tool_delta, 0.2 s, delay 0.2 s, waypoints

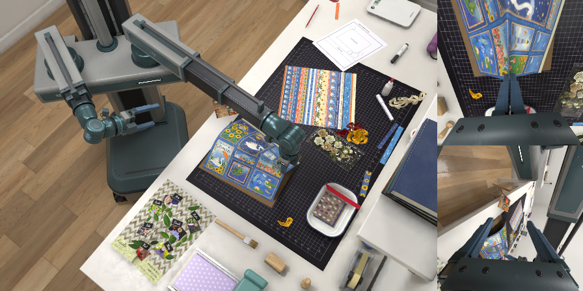R -297 1201 797, 69 47 55, 36 -88 30, 76. L 179 1328 623, -1 100 0, 54 1 84, 2. Camera 2179, -4 87 48, 100 5 0

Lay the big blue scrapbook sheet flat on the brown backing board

R500460521498500500500 L499500549500500500501
